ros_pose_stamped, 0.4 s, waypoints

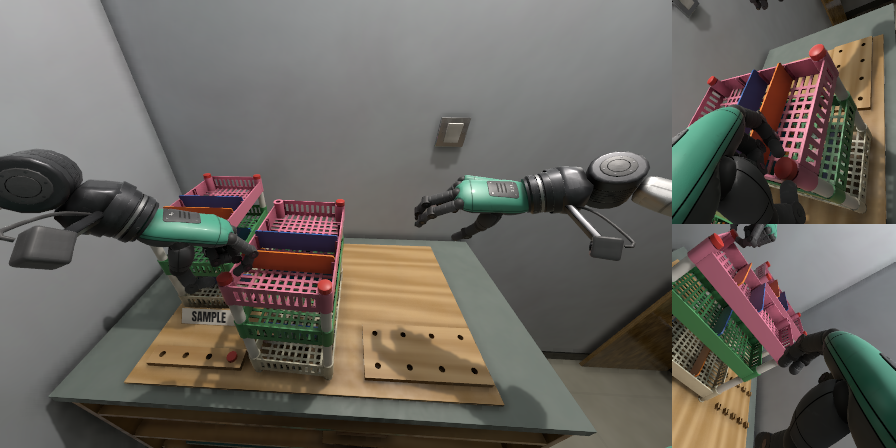R 433 -245 1196, 45 30 -84, 17 90 41, 70, tips 15 4 124, 23 89 125, 6 89 125, -10 41 66, -21 39 59. L 360 137 1171, 0 -7 -100, -44 90 -6, 15, tips 17 -26 106, 18 -67 108, 7 -45 64, -10 -42 56, -22 -42 50. Base. Camera 101 -9 1442, 83 -9 -56, -10 -99 0
right_pose: {position: {x: 0.4333, y: -0.2446, z: 1.1963}, orientation: {x: 0.131, y: 0.951, z: 0.186, w: 0.208}}
right_gripper: {position: 0.0699}
right_thumb: {thumb_x: 0.0150, thumb_y: 0.0042, thumb_z: 0.1241}
right_index: {index_x: 0.0233, index_y: 0.0889, index_z: 0.1253}
right_middle: {middle_x: 0.0065, middle_y: 0.0892, middle_z: 0.1254}
right_ring: {ring_x: -0.0101, ring_y: 0.0405, ring_z: 0.0656}
right_little: {little_x: -0.0213, little_y: 0.0389, little_z: 0.0591}
left_pose: {position: {x: 0.3604, y: 0.1372, z: 1.1714}, orientation: {x: 0.226, y: -0.974, z: 0.032, w: 0.007}}
left_gripper: {position: 0.0146}
left_thumb: {thumb_x: 0.0175, thumb_y: -0.0262, thumb_z: 0.1065}
left_index: {index_x: 0.0185, index_y: -0.0669, index_z: 0.1081}
left_middle: {middle_x: 0.0067, middle_y: -0.0447, middle_z: 0.0636}
left_ring: {ring_x: -0.0100, ring_y: -0.0424, ring_z: 0.0561}
left_little: {little_x: -0.0220, little_y: -0.0419, little_z: 0.0505}
base: {forward: 0.0000, left: 0.0000, turn_left: 0.000}

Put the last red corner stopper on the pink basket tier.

right_gripper: {position: 0.0701}
right_thumb: {thumb_x: 0.0151, thumb_y: 0.0041, thumb_z: 0.1241}
right_index: {index_x: 0.0232, index_y: 0.0891, index_z: 0.1252}
right_ring: {ring_x: -0.0102, ring_y: 0.0404, ring_z: 0.0658}
right_little: {little_x: -0.0210, little_y: 0.0390, little_z: 0.0592}
left_pose: {position: {x: 0.3605, y: 0.1377, z: 1.1854}, orientation: {x: 0.226, y: -0.974, z: 0.032, w: 0.007}}
left_gripper: {position: 0.0186}
left_thumb: {thumb_x: 0.0173, thumb_y: -0.0236, thumb_z: 0.1065}
left_index: {index_x: 0.0175, index_y: -0.0705, index_z: 0.1080}
left_middle: {middle_x: 0.0057, middle_y: -0.0440, middle_z: 0.0733}
left_ring: {ring_x: -0.0100, ring_y: -0.0404, ring_z: 0.0620}
left_little: {little_x: -0.0209, little_y: -0.0397, little_z: 0.0582}
